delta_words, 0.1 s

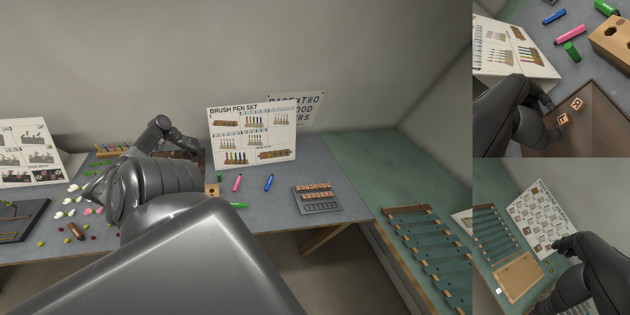R 604 189 -172, 0 100 0, 84 0 55, 96, tips 15 -12 123, 21 106 124, 4 106 125, -13 107 122, -28 104 102. L -203 612 529, 0 100 0, -100 0 -3, 14, tips 15 -26 124, 16 -67 125, 6 -43 74, -10 -40 66, -21 -40 59. Base. Head 57 48. Camera 670, 0 75 66, 100 0 0

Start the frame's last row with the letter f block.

R right 0 tipaway 0 L right 2 close 1t500499500i500500500m500500500r500500500l500500499 B500500500
